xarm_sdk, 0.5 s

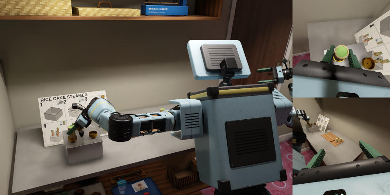R 278 -347 1236, 59 77 -25, 80 -50 34, 110. L 309 777 985, 19 68 -70, 96 -28 -1, 42. Base. Camera -856 716 1642, 88 -27 -38, -28 -96 4
right.set_servo_cartesian([277.6, -347.0, 1236.0, 126.0, -64.9, 109.2])
right.set_gripper_position(850)
left.set_servo_cartesian([308.6, 776.7, 985.1, -179.0, -45.2, 73.3])
left.set_gripper_position(328)
base.move(0.0, 0.0, 0.0)

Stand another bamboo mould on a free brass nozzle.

left.set_servo_cartesian([308.1, 772.5, 1008.0, -179.0, -45.2, 72.8])
left.set_gripper_position(407)
base.move(0.0, -0.1, 0.0)
